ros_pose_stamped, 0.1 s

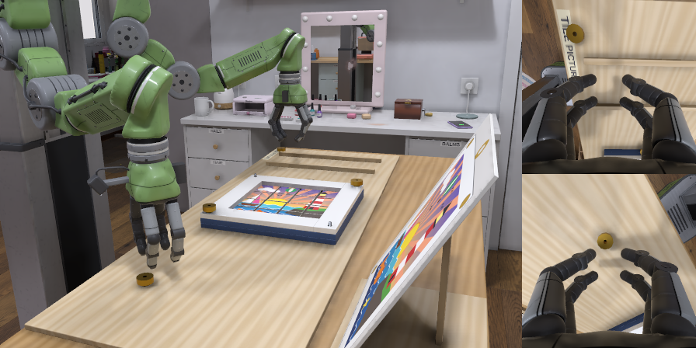R 425 -360 59, 0 1 -100, -75 66 1, 34, tips 19 -25 147, 18 24 146, -18 24 146, -18 -25 146. L 400 386 79, 1 -1 -100, 100 0 1, 35, tips 19 25 147, 18 -25 147, -18 -25 147, -18 25 146. Base. Camera 851 -983 400, -35 89 -29, 93 36 -3
right_pose: {position: {x: 0.4254, y: -0.3595, z: 0.0587}, orientation: {x: -0.414, y: 0.910, z: 0.004, w: 0.003}}
right_gripper: {position: 0.0336}
right_thumb: {thumb_x: 0.0185, thumb_y: -0.0251, thumb_z: 0.1469}
right_index: {index_x: 0.0184, index_y: 0.0245, index_z: 0.1464}
right_middle: {middle_x: -0.0184, middle_y: 0.0244, middle_z: 0.1463}
right_ring: {ring_x: -0.0184, ring_y: -0.0251, ring_z: 0.1463}
left_pose: {position: {x: 0.4003, y: 0.3862, z: 0.0785}, orientation: {x: 0.707, y: 0.707, z: 0.002, w: 0.006}}
left_gripper: {position: 0.0347}
left_thumb: {thumb_x: 0.0190, thumb_y: 0.0253, thumb_z: 0.1472}
left_index: {index_x: 0.0184, index_y: -0.0254, index_z: 0.1469}
left_middle: {middle_x: -0.0184, middle_y: -0.0248, middle_z: 0.1466}
left_ring: {ring_x: -0.0184, ring_y: 0.0247, ring_z: 0.1464}
base: {forward: 0.0000, left: 0.0000, turn_left: 0.000}

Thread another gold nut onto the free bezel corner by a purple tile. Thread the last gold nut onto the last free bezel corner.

right_pose: {position: {x: 0.4211, y: -0.3685, z: 0.0541}, orientation: {x: -0.514, y: 0.858, z: -0.001, w: 0.001}}
right_gripper: {position: 0.0339}
right_thumb: {thumb_x: 0.0181, thumb_y: -0.0247, thumb_z: 0.1468}
right_index: {index_x: 0.0184, index_y: 0.0248, index_z: 0.1465}
right_middle: {middle_x: -0.0184, middle_y: 0.0246, middle_z: 0.1463}
right_ring: {ring_x: -0.0184, ring_y: -0.0252, ring_z: 0.1462}
left_pose: {position: {x: 0.3664, y: 0.4284, z: 0.0592}, orientation: {x: 0.580, y: 0.814, z: 0.001, w: 0.001}}
left_thumb: {thumb_x: 0.0190, thumb_y: 0.0252, thumb_z: 0.1472}
left_middle: {middle_x: -0.0184, middle_y: -0.0246, middle_z: 0.1466}
left_ring: {ring_x: -0.0184, ring_y: 0.0244, ring_z: 0.1465}
